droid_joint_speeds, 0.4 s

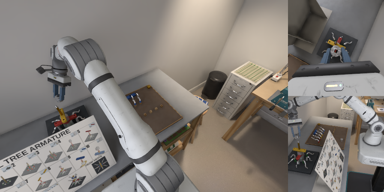R joints -8 47 69 29 79 59, 664 187 247, -26 44 -86, 87 49 -1, 34. Torso joints 529. Base. Camera -10 104 781, 57 -39 -72, -57 -82 0

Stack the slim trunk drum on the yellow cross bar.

[-0.10, -0.08, 0.16, 0.03, -0.14, 0.05, 0.73, 0.000, 0.000, 0.000, 0.000]
